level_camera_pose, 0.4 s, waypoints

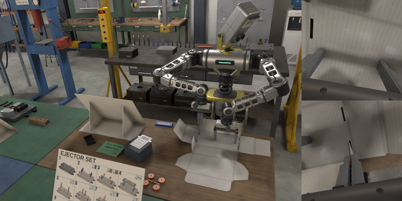R 242 858 1329, -7 99 -14, -93 -1 36, 2. L 372 924 1216, 0 100 -1, -93 0 37, 105. Base. Camera 939, -3 46 89, 100 8 0
R561715582493599486407499536002 L593731554500600499407500537105 B500500500

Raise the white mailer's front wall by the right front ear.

R558721574507598517407500538000 L594736555500600500408500538105
